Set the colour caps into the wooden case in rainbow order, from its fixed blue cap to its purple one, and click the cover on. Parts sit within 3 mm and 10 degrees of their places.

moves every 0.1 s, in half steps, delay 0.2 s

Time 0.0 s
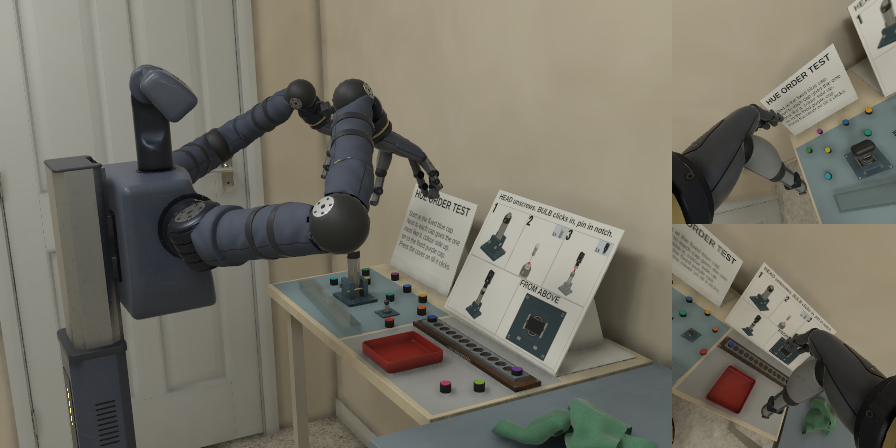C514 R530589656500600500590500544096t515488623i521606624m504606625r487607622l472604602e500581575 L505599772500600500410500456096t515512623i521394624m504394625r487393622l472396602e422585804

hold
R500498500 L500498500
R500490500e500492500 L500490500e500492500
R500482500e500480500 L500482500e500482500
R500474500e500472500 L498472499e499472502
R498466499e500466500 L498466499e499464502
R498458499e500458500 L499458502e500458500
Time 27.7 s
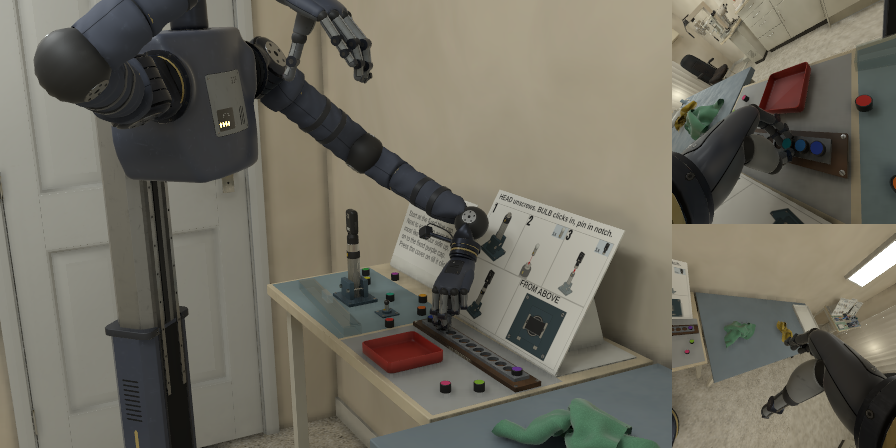C514 R497521562500600500592500461096t515488623i521606624m504606625r487607622l472604602e417513532 L554665682498600497550503586012t515464623i524435625m505438624r490457556l478458551e515584747

Lt500504500i500496500m500496500
Lt500511501i500494500m501492501r500502503l500502503
Lt500513501i500497500m501495501r500503504l500501503
Lt500512501i499500500r500502506l501502505
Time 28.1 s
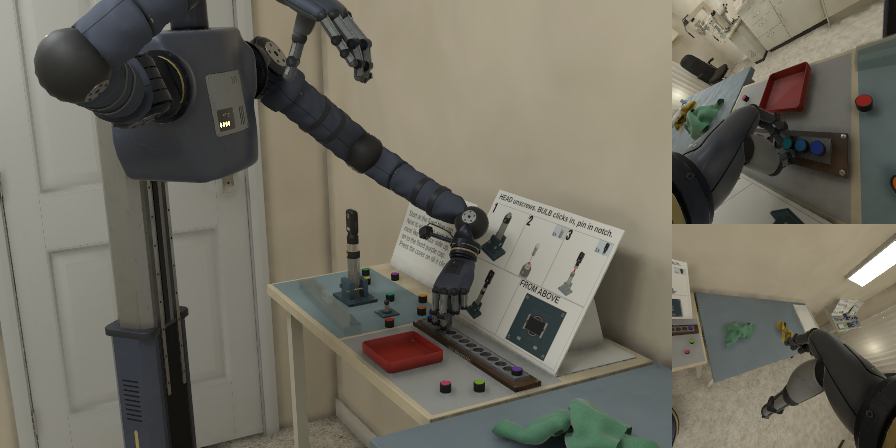C514 R498521562500600500592500461096t515488623i521606624m504606625r487607622l472604602e417513532 L554665683498600497550503586020t515467623i524431625m505434624r490457556l478458551e515584747

Lt500503501i500502500l501501503
hold
Lr500500502l500500502
L500498500t500498500r500500502
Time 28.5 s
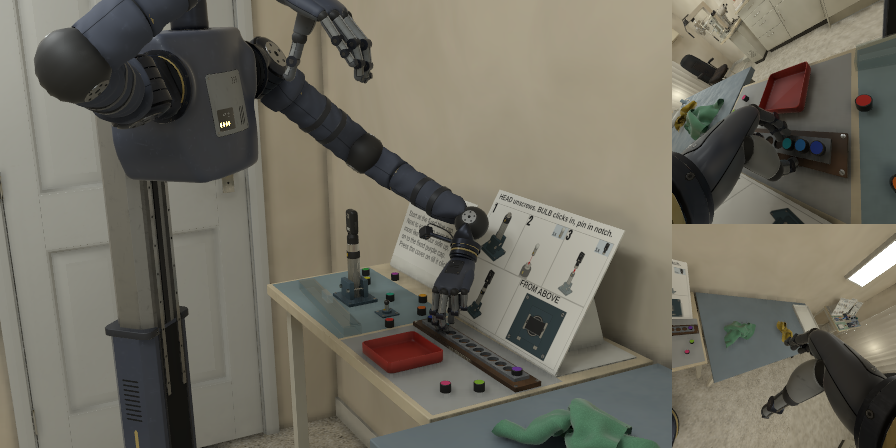C514 R498521562500600500592500461096t515488623i521606624m504606625r487607622l472604602e417513532 L554665683498600497550503586034t515479624i524430625m506430625r490460562l478460556e515584747

Lt500499500r500500502l500500502
L502496501r500500502
L500488500l501500501
L499480502l501500501
L493474514
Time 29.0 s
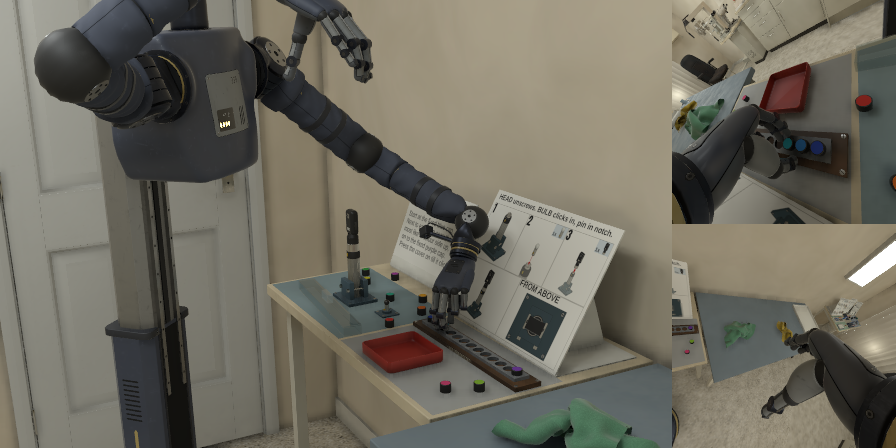C514 R498521562500600500592500461096t515488623i521606624m504606625r487607622l472604602e417513532 L554664683498600497550503586032t515477625i524430625m506430625r490460565l478460558e515584747

L486472531500498500500
L475476557
L465482576500498500500
L459484587502496501500
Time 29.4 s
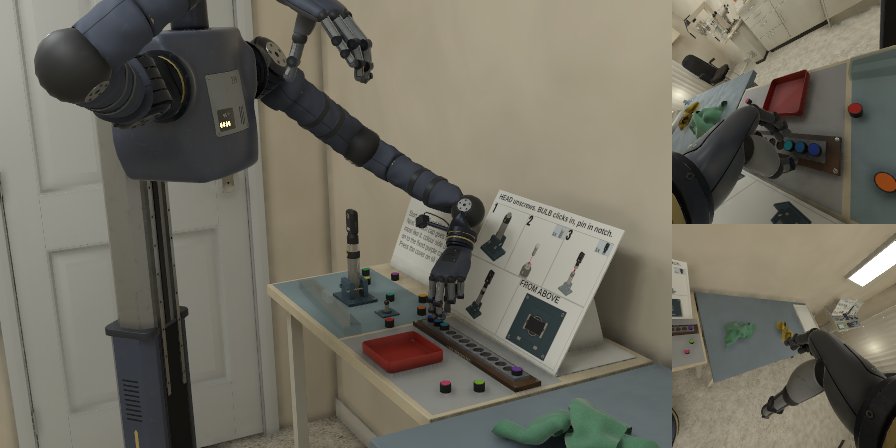C514 R498521562500600500592500461096t515488623i521606624m504606625r487607622l472604602e417513532 L552659687499600497550503587032t515477625i524430625m506430625r490460566l479460559e514581753

L458484589
L458488589500498500500
L458496589501498498500
L460504590503496499500
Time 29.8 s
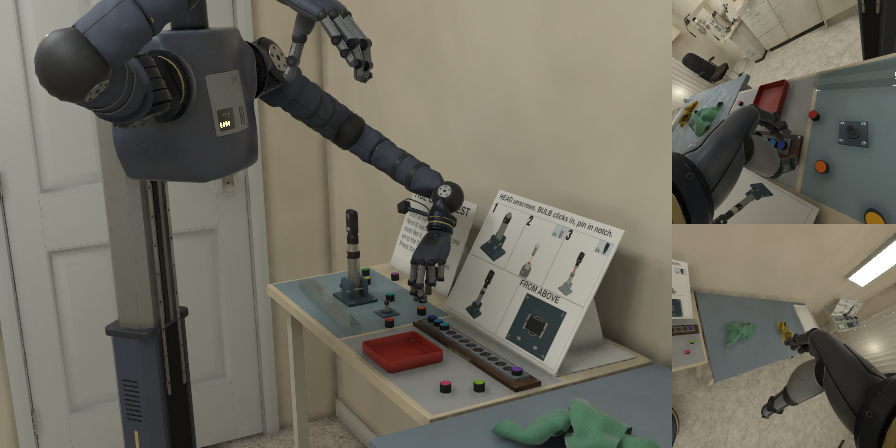C514 R498521563500600500592500462096t515488623i521606624m504606625r487607622l472604602e417513532 L544655704499600498548502588032t515477625i524430625m506430625r490460566l479460559e506573769

L460510590
L459514587500498500500e477454535
L461514584500498500500
L468514571502496501500
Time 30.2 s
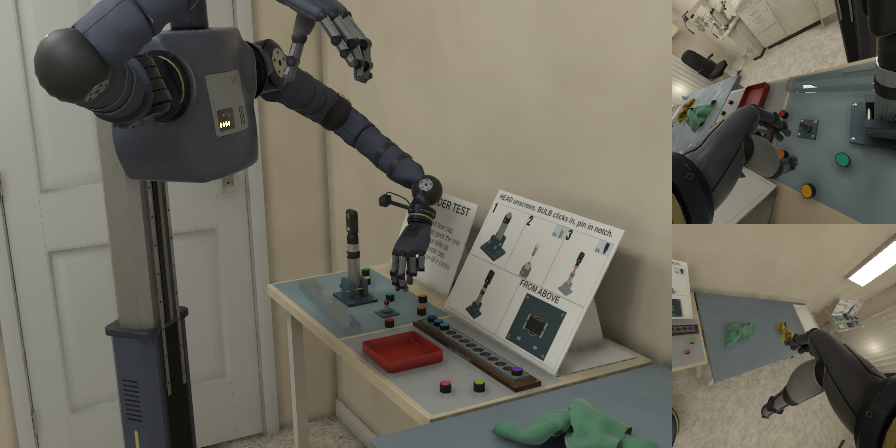C514 R498521562500600500592500461096t515488623i521606624m504606625r487607622l472604602e417513532 L534656726500600499546501589032t515477625i524430625m506430625r490460566l479460559e498563782

L475516552
L485518533
L494516515
L497510505
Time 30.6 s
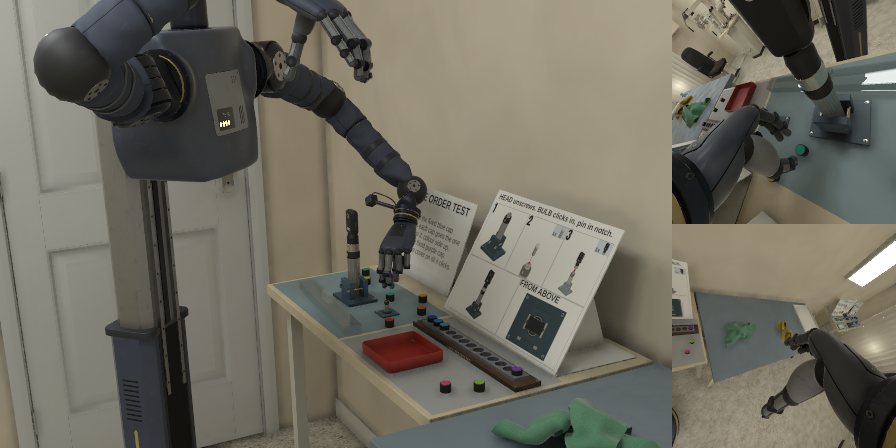C514 R497521562500600500592500461096t515488623i521606624m504606625r487607622l472604602e417513532 L528659740500600500544500590032t515477625i524430625m506430625r490460566l479460559e494556787

hold
hold
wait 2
L501508498
L501518498t500499500i500501500
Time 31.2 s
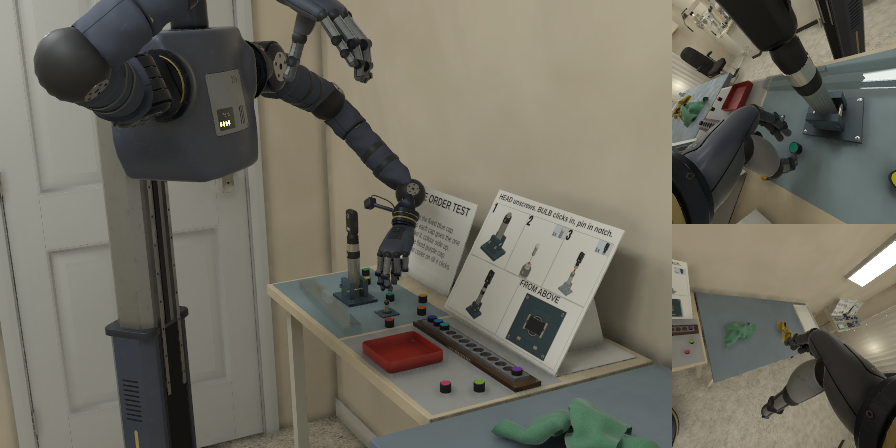C514 R498521562500600500592500461096t515488623i521606624m504606625r487607622l472604602e417513532 L528661741500600500544500590032t515477625i524430625m506430625r490460566l479460559e494557787

L499524497t500492498i499504499m500503499
L498524499t500496500i500504500m500503500
L500520500t500495499m500502499
L500514500t501486497i499507499m500507498r500500498l500500498
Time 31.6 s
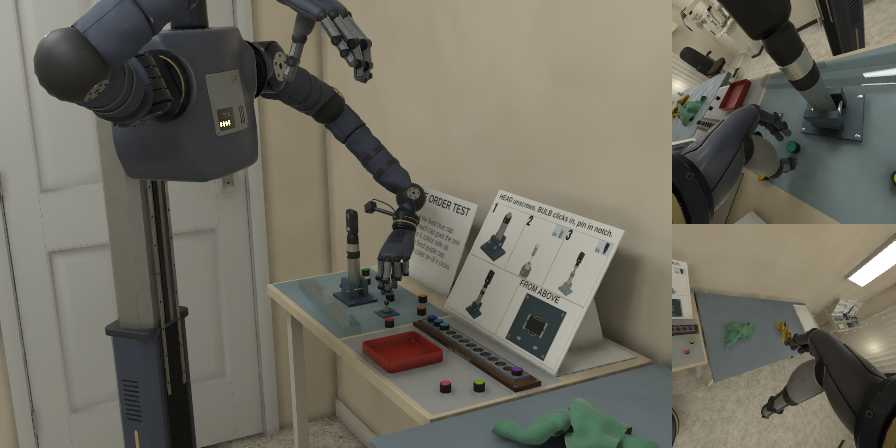C514 R498521562500600500592500461096t515488623i521606624m504606625r487607622l472604602e417513532 L528665741500600500544501590029t515475624i524431625m506431625r490460566l479460559e494560785

Lt500498500i500502500m500502500r501500500l500501500
Lt501491497i499506498m500505499r500500498l500500499
Lt501492497r500500497l500500498
Lt502482494i499510497m500508497l501500497
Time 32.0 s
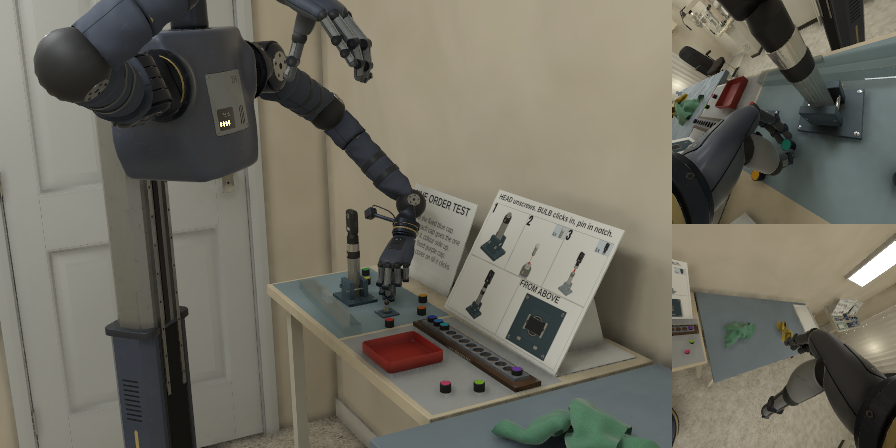C514 R498521562500600500592500461096t515488623i521606624m504606625r487607622l472604602e417513532 L528668741500600500544500590016t516466623i523436625m506436624r490460565l479461558e494563784

L500498500t501485495i499508497m500507497r500500497l501499498
L501486498t501485495i499510497m500508497r500500497l501499498
L504472493t501485495l500500498
L512466472r500500497l500500498
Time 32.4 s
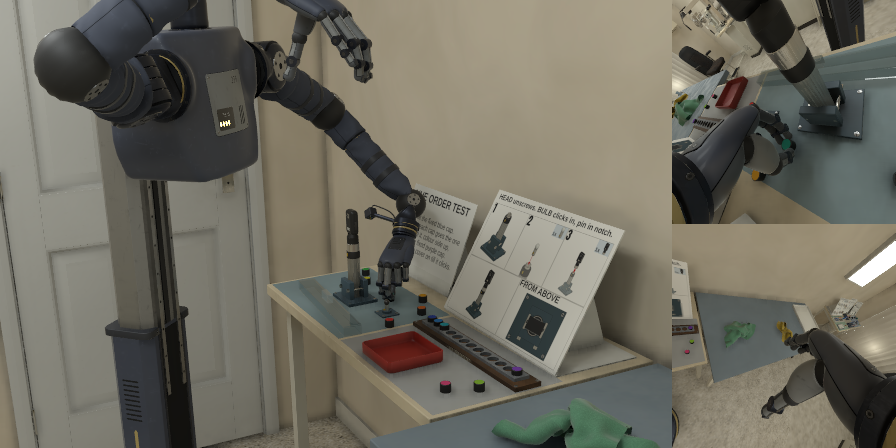C514 R498521562500600500592500461096t515488623i521606624m504606625r487607622l472604602e417513532 L528667741500600500544500590013t516465623i524437625m506437624r490460562l479461556e494563784

L524466445500502500500t501484494l500500498
L537468420
L543472405497502501500t502484494r500499498l500499498
L544474401497504501500
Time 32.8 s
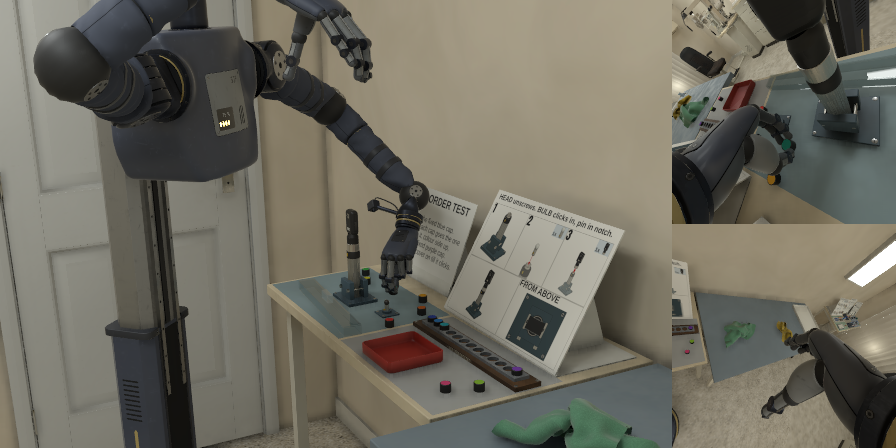C514 R497521563500600500592500461096t515488623i521606624m504606625r487607622l472604602e417513532 L531661735500600500545500589013t516465623i524437625m506438624r490460559l479460553e495560785

L544476401
L544482401500502500500r499499499l500499499e544538446
L544490401497504501500e547538436
L545496400
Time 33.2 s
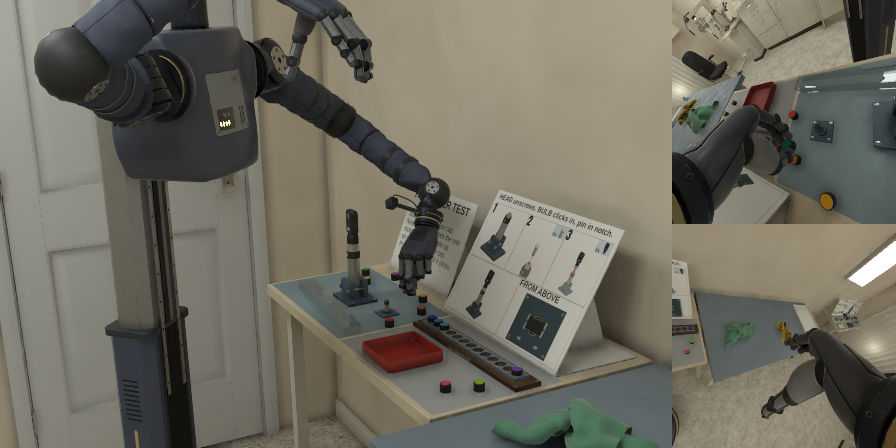C514 R498521562500600500592500461096t515488623i521606624m504606625r487607622l472604602e417513532 L540655714499600499547501588013t516465623i524437625m506437624r490459557l478459551e502568776

L545502400498502499500i498510497r500498500
L543506405500502500500t502483494i498511497m500509497
L540508415500502500500
L528520438498502499500t502479492i498512496m499510496
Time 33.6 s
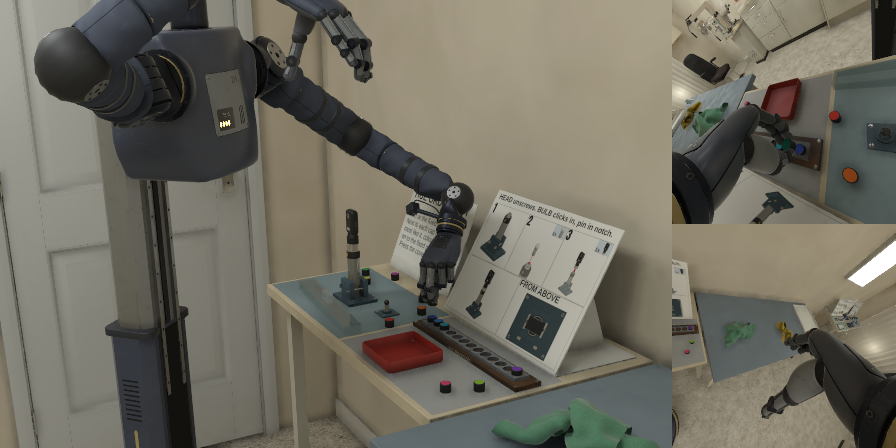C514 R498521562500600500592500461096t515488623i521606624m504606625r487607622l472604602e417513532 L549654691499600497549503587013t516465623i524437625m506437624r490458556l478458551e511577760

L514530464498502499500t502481492i498511496m499509496r500500499
L505532487t503479492i498512496
L502524496t502481493i498511497
L500514500t502484494i498510497m500507497
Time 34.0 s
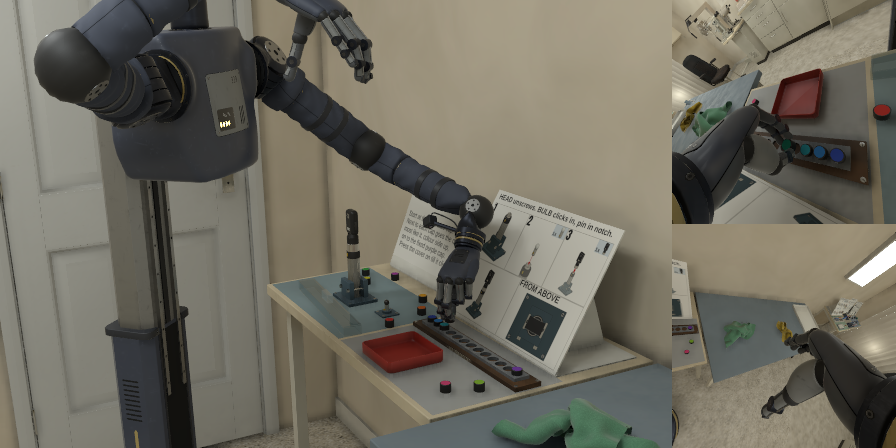C514 R498522562500600500592500461096t515488623i521606624m504606625r487607622l472604602e417513532 L556659677498600497550504586012t516465623i524438625m506438624r490457556l478458551e517582745

hold
hold
hold
L499500502
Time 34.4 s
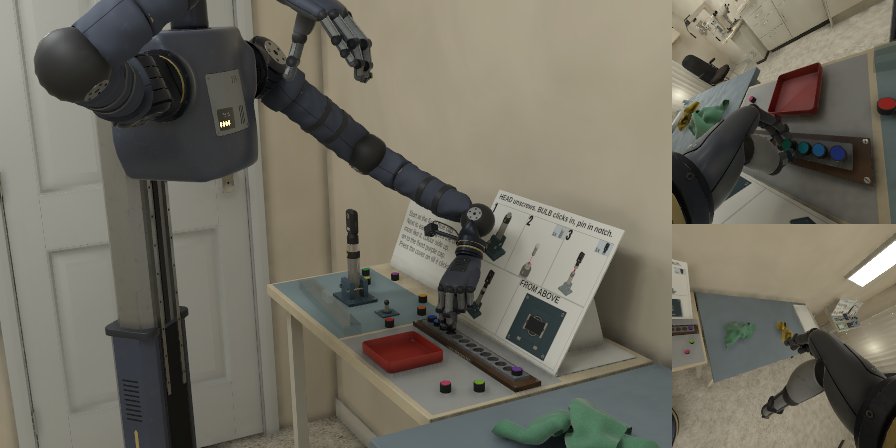C514 R498521562500600500592500461096t515488623i521606624m504606625r487607622l472604602e417513532 L556662677498600497550504586013t516465623i524437625m506438624r490457556l478458550e517584743

hold
hold
hold
hold
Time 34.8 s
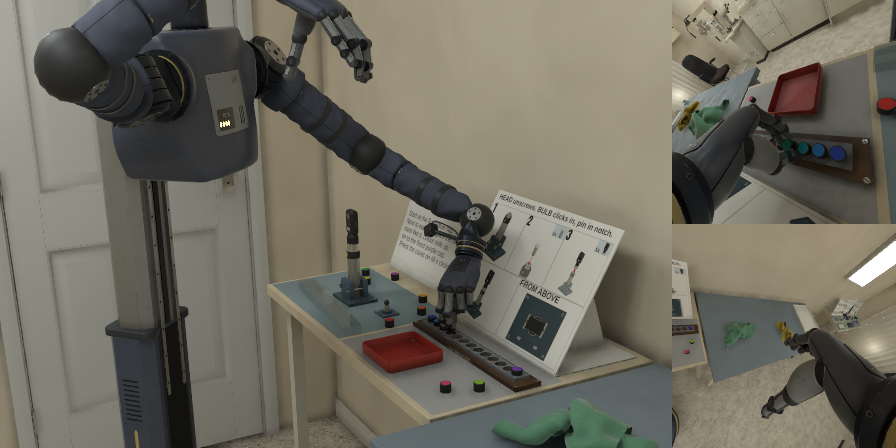C514 R498521562500600500592500461096t515488623i521606624m504606625r487607622l472604602e417513532 L556662677498600497550504586013t516465623i524437625m506438624r490457556l478458550e517584743

L501502498
L501504498
L501508498
L500510500
L498512499
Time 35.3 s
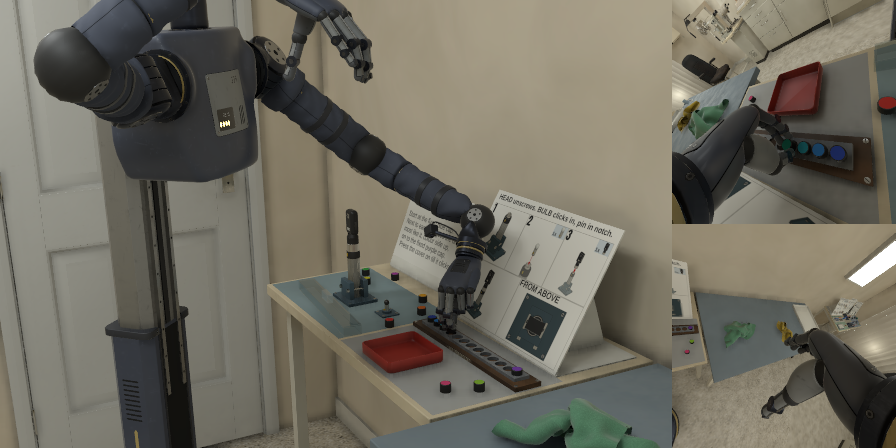C514 R498521562500600500592500461096t515488623i521606624m504606625r487607622l472604602e417513532 L556663677498600497550504586013t516465623i524437625m506438624r490457556l478458550e517584742

L500510500
L500506500
L500502500
hold
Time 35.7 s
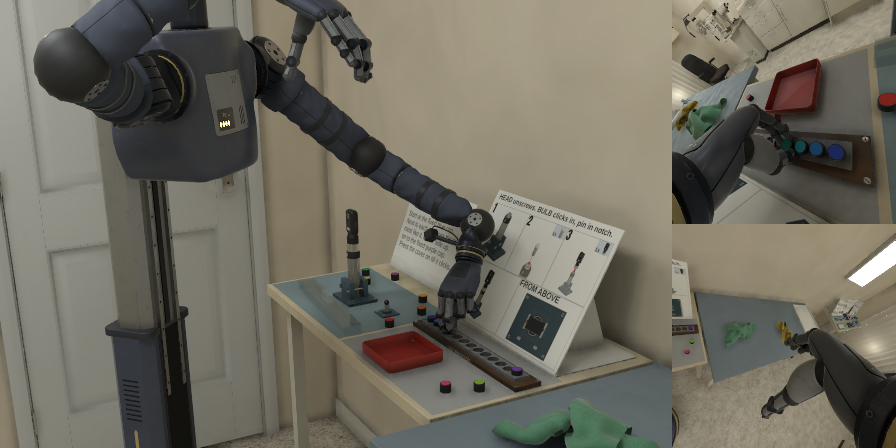C514 R498521562500600500592500461096t515488623i521606624m504606625r487607622l472604602e417513532 L556665677498600497550504586013t516465623i524437625m506438624r490457556l478458550e516585741

hold
Lt501492498i499505499m500504499
Lt501500500i500500501m500501500
Lt500501500i500499500m500499500
Lt500502500i500497500m500497500
Lt500503500i500496500m500496500
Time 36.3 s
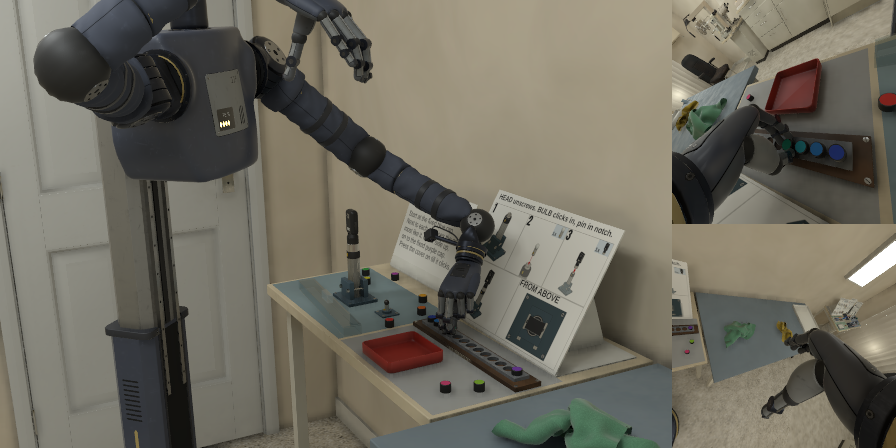C514 R497521562500600500592500461096t515488623i521606624m504606625r487607622l472604602e417513532 L556665676499600497550504586013t516465623i524437626m506437625r490457556l478458550e516585741

Lt500508501i500494500m500494500r500501502l500501501
L500500500t499510501i500494499m500494500r500504503l501502505
Lt499512501m500497500r500502506l500501504
Lt499510501i500499500r500501504l501502504
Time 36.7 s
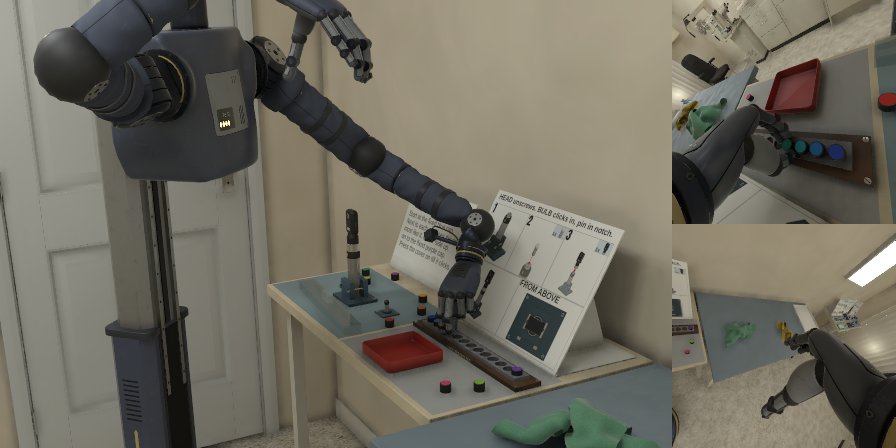C514 R498521562500600500592500461096t515488623i521606624m504606625r487607622l472604602e417513532 L556665676498600497550504586021t516468623i524433626m506433625r490457556l478458551e516585741

Lt500503500r500500503l501501504
Lt500498500r500500502l501501504
Li500501500r500500502
L500498500m501500501r500500502
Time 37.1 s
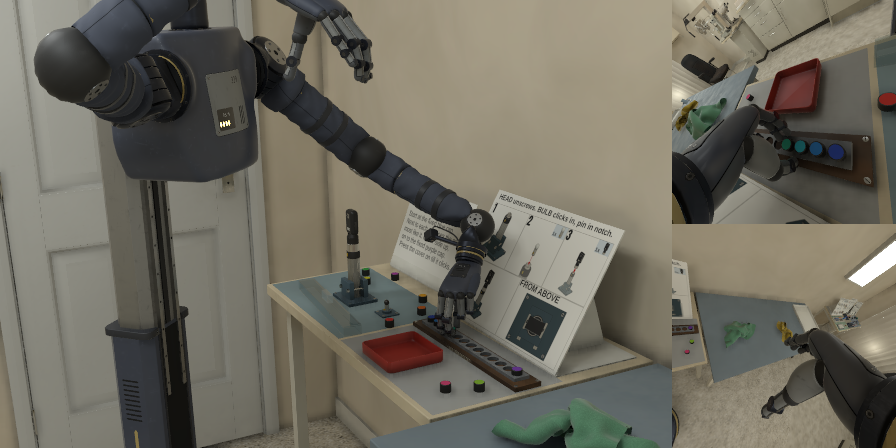C514 R498521562500600500592500461096t515488623i521606624m504606625r487607622l472604602e417513532 L556665677498600497550504586035t515480624i524429625m506430625r490460562l479461556e516585741

Lr500500502l500500501
L500492500r500500502
L500480500r500500502
L499472511500496500500
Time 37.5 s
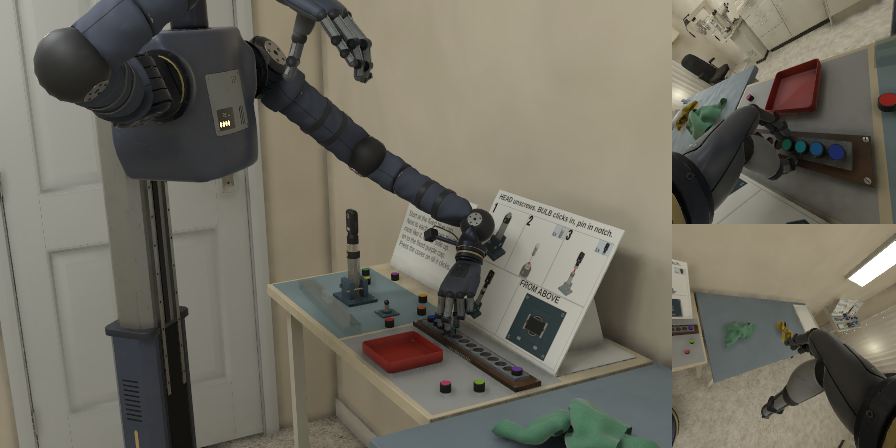C514 R498521562500600500592500461096t515488623i521606624m504606625r487607622l472604602e417513532 L556665676498600497550504586032t515477624i524430625m507430626r490460565l479461559e516585741

L498468530500488500500
L495474554500480500500
L491484574500470500500e471474582
L488494588500466500500
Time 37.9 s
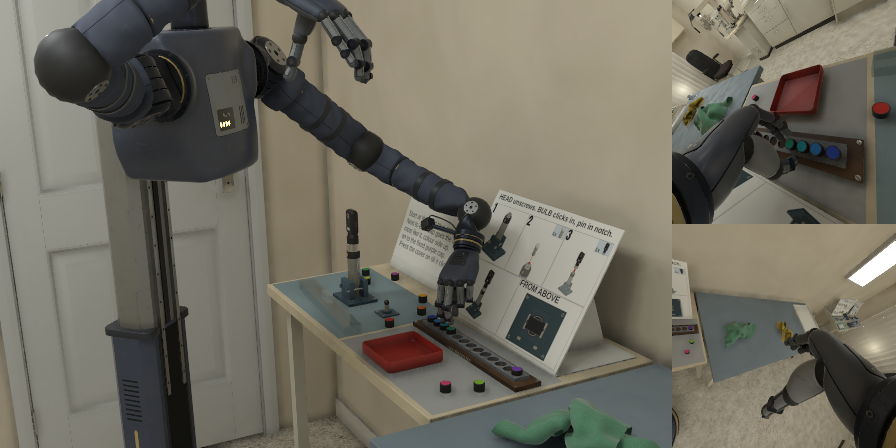C514 R498521562500600500592500461096t515488623i521606624m504606625r487607622l472604602e417513532 L556659681499600497545503589032t515477624i524430625m507430626r490460566l479461559e515583747

L486500596500464500500
L485502598500464500500
L482502601502466501500
L476500603502470501500
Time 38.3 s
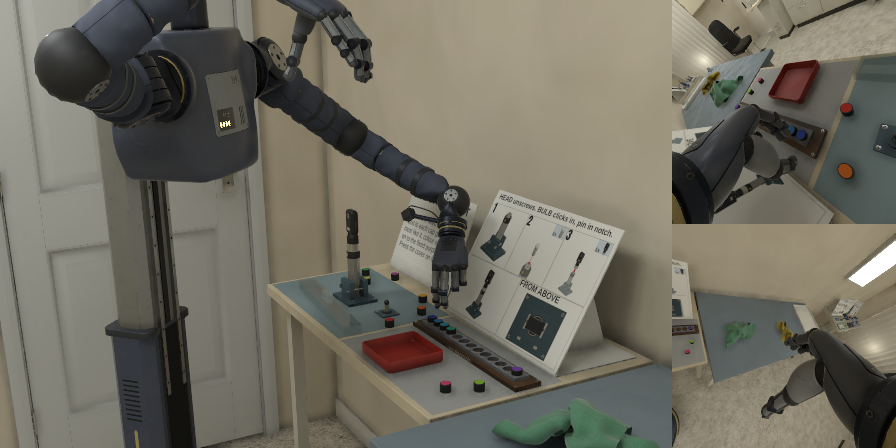C514 R498521563500600500592500461096t515488623i521606624m504606625r487607622l472604602e417513532 L553657700500600497520503598032t515477624i524430625m507430626r490460566l479461559e507576766

L474500602500474500500
L474502602500478500500
L476502603500484500500
L480502604500490500500e477454531
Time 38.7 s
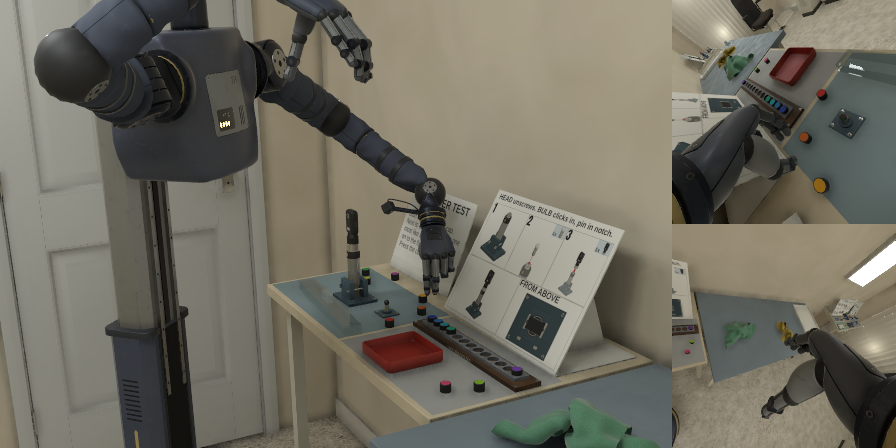C514 R498521562500600500592500461096t515488623i521606624m504606625r487607622l472604602e417513532 L549657720500600498500502600032t515477624i524430625m507430626r490460566l479461559e497567780

L481502605
L483502606502500501500
L480502604502502501500
L476502603502506501500
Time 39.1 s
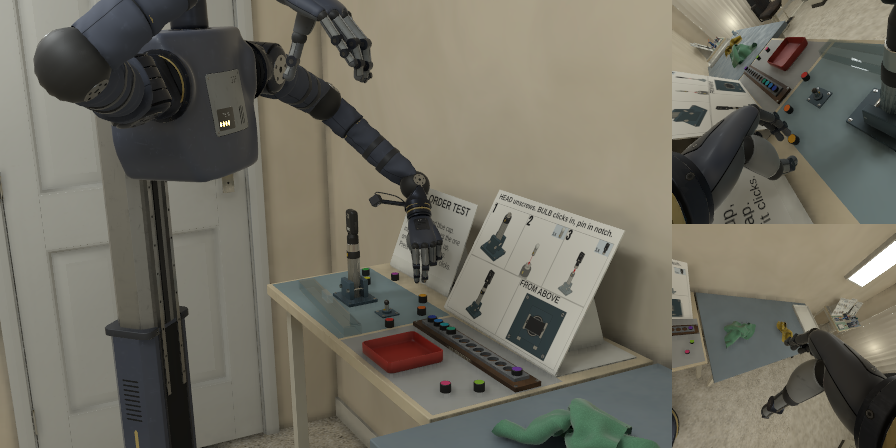C514 R498521562500600500592500461096t515488623i521606624m504606625r487607622l472604602e417513532 L545658743501600498492502600032t515477624i524430625m507430626r490460566l479461559e492557788

L470504602502510501500
L459502596502512501500
L447502590502512501500
L435502581502512501500e474490511
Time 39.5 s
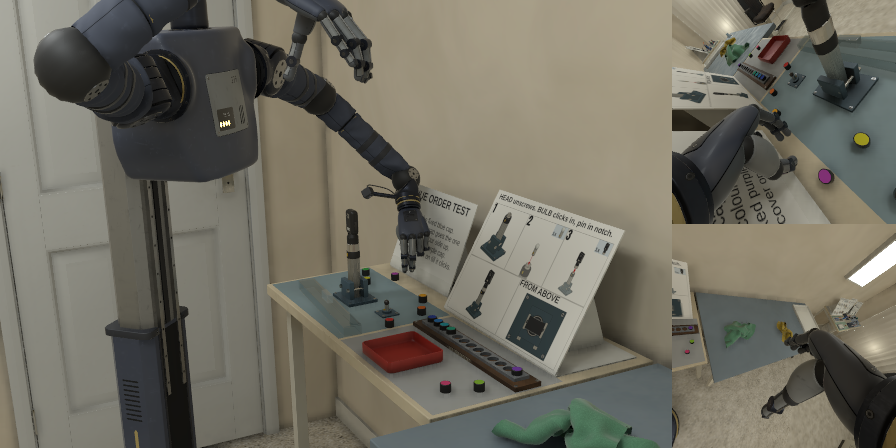C514 R498521562500600500592500461096t515488623i521606624m504606625r487607622l472604602e417513532 L540658766500600499496501600032t515477624i524430625m507430626r490460566l479461559e488554790

L425504571502512501500e461498514
L424506560502512501500e458504512
L433506546500510500500e460508508
L450510531500506500500e464514504
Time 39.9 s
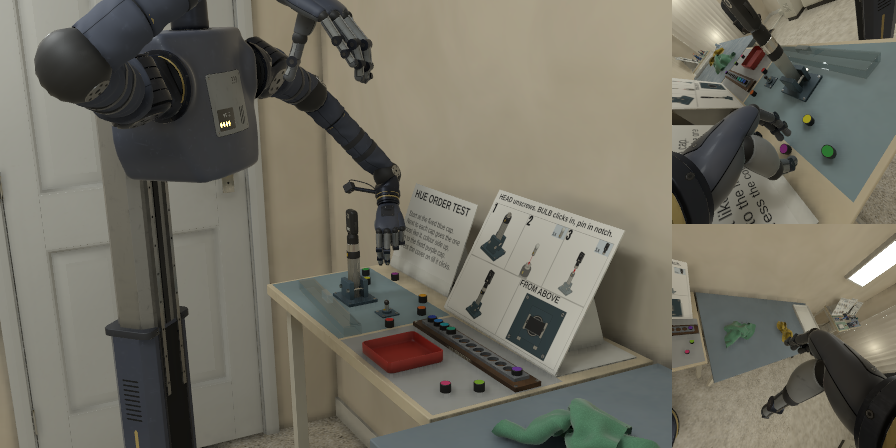C514 R498521562500600500592500461096t515488623i521606624m504606625r487607622l472604602e417513532 L527659784500600499505501600032t515477624i524430625m507430626r490460566l479461559e483552793

L469514516502504501500e475518501
L487510507e488514498
L496504503
L500502500
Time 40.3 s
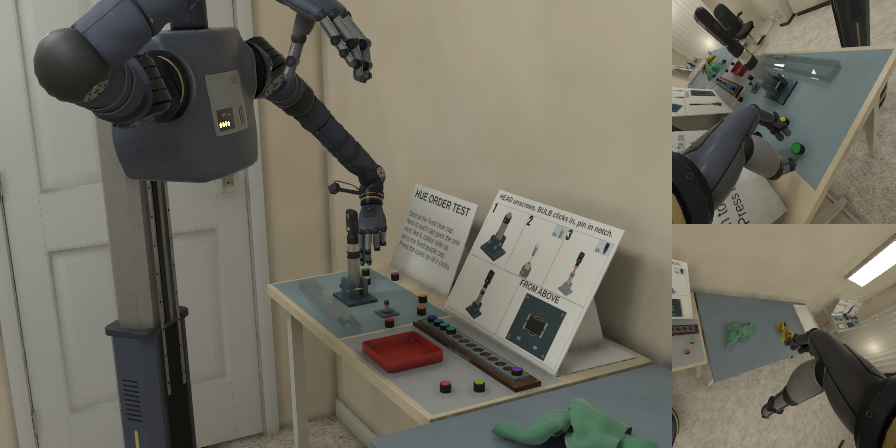C514 R497521562500600500592500461096t515488623i521606624m504606625r487607622l472604602e417513532 L515661792500600500511500599032t515477624i524430625m507430626r490460566l479461559e475555794

hold
hold
hold
L500508500
L500516500t500497500i500503500m500503499
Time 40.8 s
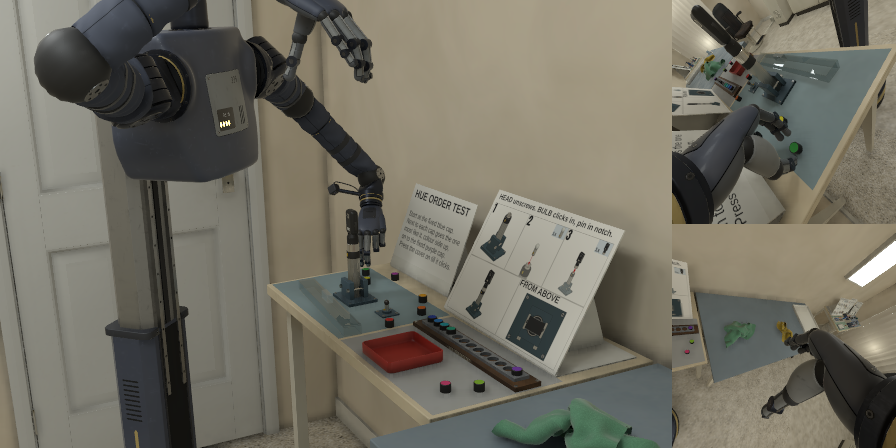C514 R498521562500600500592500461096t515488623i521606624m504606625r487607622l472604602e417513532 L515661792500600500511500599032t515477624i524430625m507430626r490460566l479461559e474556794

L498522499t500494499i499504499m500504498r500500499
L500524500t500498500i500503500m500504500r500499500
L500520500t500497500i500502500m500502500
L501512498t501488497i499506499m499506499r500500498l500499498
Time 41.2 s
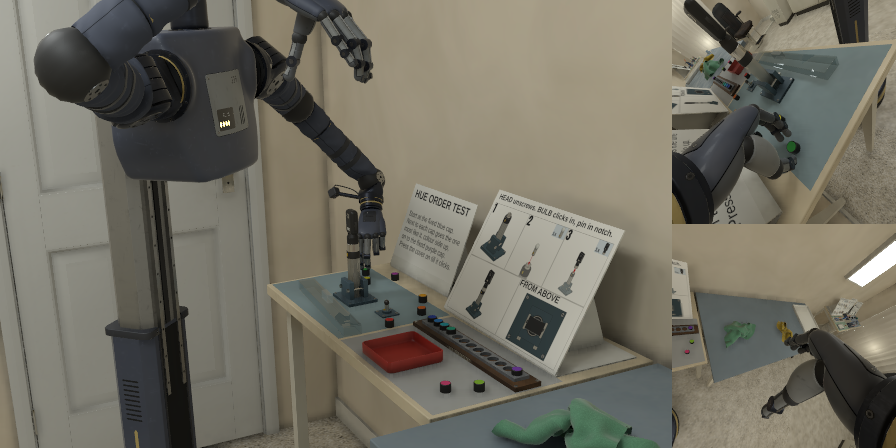C514 R498521562500600500592500461096t515488623i521606624m504606625r487607622l472604602e417513532 L515664792500600500511500599029t515475624i524431625m507431625r490460566l479461559e474559792

L498506499t500499500i500501500m500501500r500501500l500499500
L500502500t501490497i499506498m500506498r500500499l500500499
Lt500491498r500500497l501500498
Lt501488497i499506499m499506498
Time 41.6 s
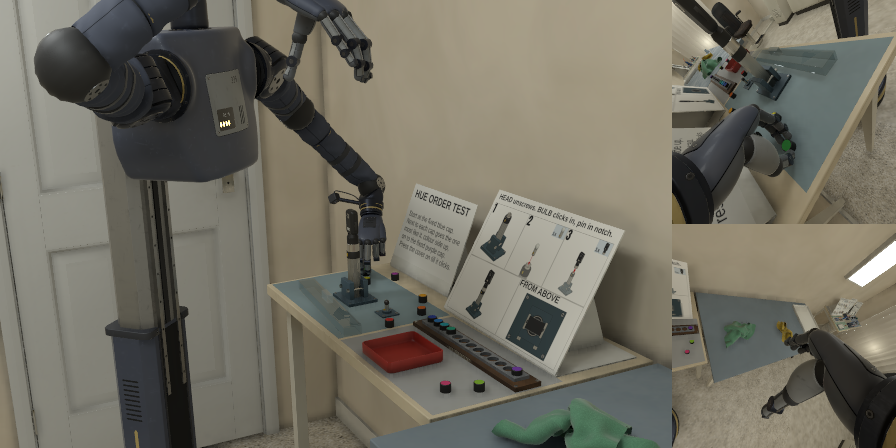C514 R498521562500600500592500461096t515488623i521606624m504606625r487607622l472604602e417513532 L515668792500600500511500599016t516468623i523436625m506436624r490460565l479461558e475563791

L500500500t502480493i499510497m499510496r500500497l501499497
L500498500t502478491i499512496m499512495r500500497
L501486498t502476490i498514496m500514495l500500498
L504474493r500500497l500500498
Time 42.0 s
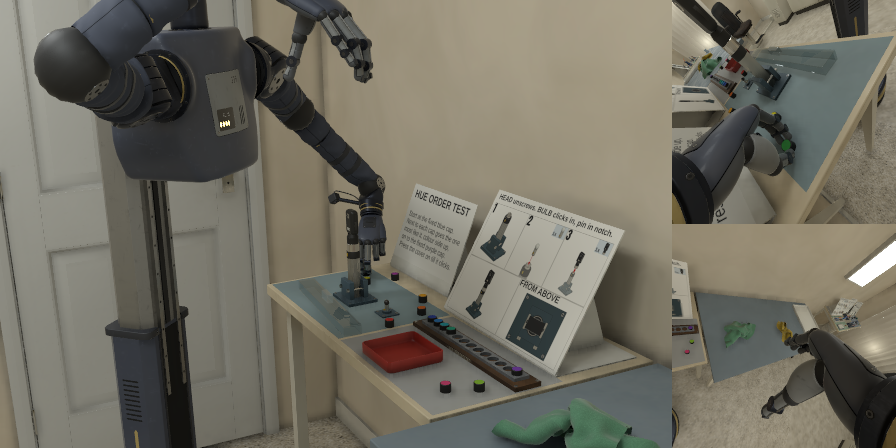C514 R498521562500600500592500461096t515488623i521606624m504606625r487607622l472604602e417513532 L515668792500600500511500599013t516466623i523437625m506438624r490460562l479460556e475563791

L512466472500496500500t502476490m500514494l500500498
L523464447500494500500i498513495r500499497l500499498
L533466423497492501500l500499498
L540468410497488501500
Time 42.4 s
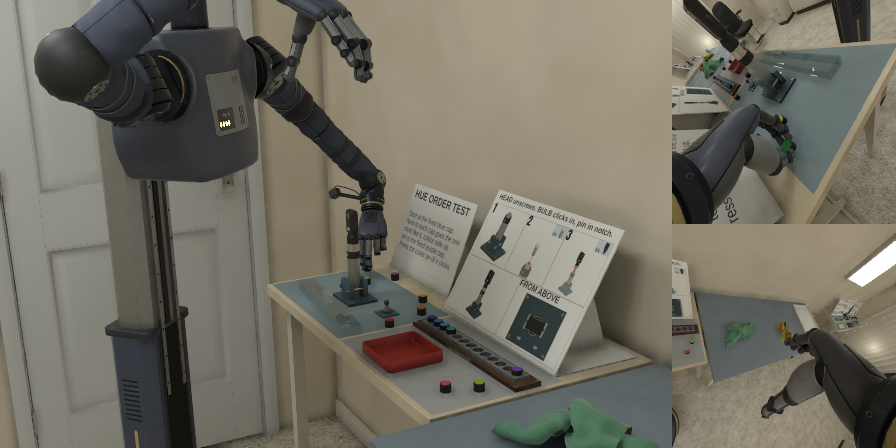C514 R498521563500600500592500461096t515488623i521606624m504606625r487607622l472604602e417513532 L516663789500600500509500600012t516466623i523439625m506439625r491460559l479460553e474557793

L543470405500486500500r499499499l500499499
L542472402500486500500
L542474402498486499500
L539474403498486499500r500498499
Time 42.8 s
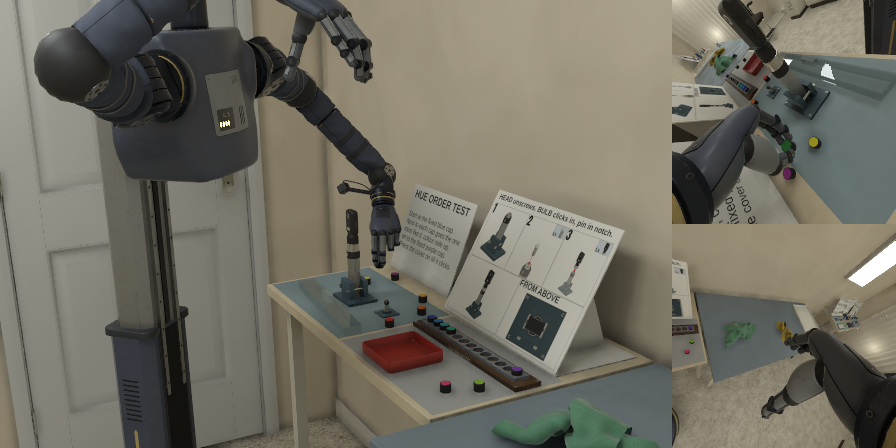C514 R498521562500600500592500461096t515488623i521606624m504606625r487607622l472604602e417513532 L524656771500600500501500600012t516466623i523439625m506439625r490459557l478459551e477549795

L537474402498484499500
L535476401498482499500
L534478405498482499500
L530480412498480499500
